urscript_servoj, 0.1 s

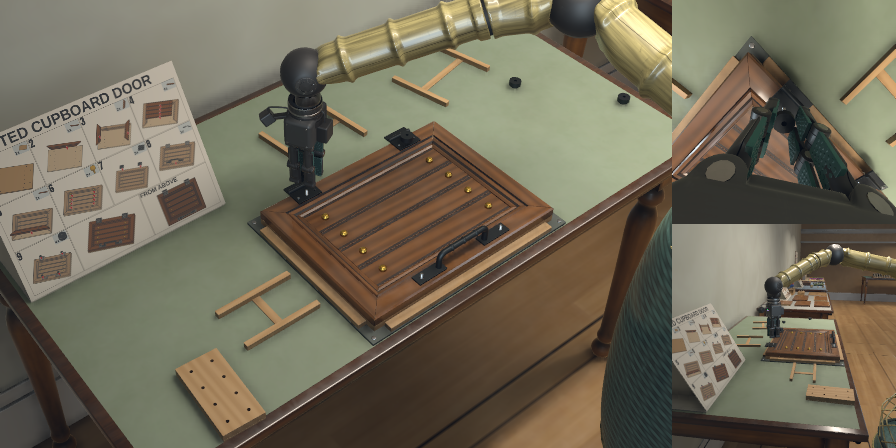R joints 104 4 61 68 -66 -70 -154, 867 128 99, 1 0 -100, 50 -87 0, 24. Torso joints 610. Base. Camera -282 962 1361, 56 -44 -70, -61 -79 1
servoj([1.8121, 0.0764, 1.0568, 1.1878, -1.1457, -1.2240, -2.6916])
rq_move(200)
set_torso([0.610])
set_base([0.000, 0.000, 0.0000])

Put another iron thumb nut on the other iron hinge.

servoj([1.8103, 0.0759, 1.0545, 1.1875, -1.1464, -1.2208, -2.6898])
rq_move(224)
set_base([0.000, 0.000, -0.0002])
